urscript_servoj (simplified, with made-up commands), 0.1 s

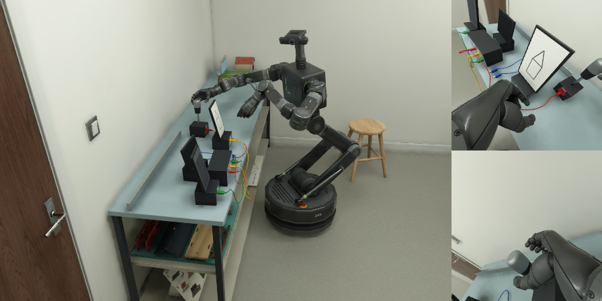R joints 76 41 -66 101 15 -47 141, 677 -98 217, 58 77 -26, 80 -60 1, 69, tips 15 5 125, 21 89 125, 4 89 125, -12 89 121, -27 90 109. L joints 86 47 -65 128 57 -88 132, 485 96 172, 22 -66 -72, -76 -58 29, 11, tips 15 -28 125, 15 -65 125, 6 -44 75, -10 -40 66, -21 -39 60. Torso joints 207. Base. Camera 1204 2104 1078, -26 -84 -47, -95 32 -5
right: servoj([1.3330, 0.7102, -1.1588, 1.7640, 0.2613, -0.8131, 2.4632])
right: rq_move(71)
right: set_thumb([0.015, 0.005, 0.125])
right: set_index([0.021, 0.089, 0.125])
right: set_middle([0.004, 0.089, 0.125])
right: set_ring([-0.012, 0.089, 0.121])
right: set_little([-0.027, 0.090, 0.109])
left: servoj([1.5051, 0.8210, -1.1432, 2.2344, 1.0009, -1.5288, 2.3049])
left: rq_move(227)
left: set_thumb([0.015, -0.028, 0.125])
left: set_index([0.015, -0.065, 0.125])
left: set_middle([0.006, -0.044, 0.075])
left: set_ring([-0.010, -0.040, 0.066])
left: set_little([-0.021, -0.039, 0.060])
set_torso([0.207])
set_base([0.000, 0.000, 0.0000])

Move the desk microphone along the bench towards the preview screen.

right: servoj([1.3140, 0.6777, -1.1647, 1.7271, 0.2336, -0.8006, 2.4724])
right: rq_move(72)
right: set_thumb([0.015, 0.005, 0.124])
right: set_index([0.021, 0.088, 0.126])
right: set_middle([0.004, 0.089, 0.126])
right: set_little([-0.028, 0.092, 0.108])
left: servoj([1.5059, 0.8207, -1.1428, 2.2341, 1.0014, -1.5293, 2.3045])
left: set_index([0.015, -0.065, 0.126])
set_base([0.000, 0.000, 0.0001])
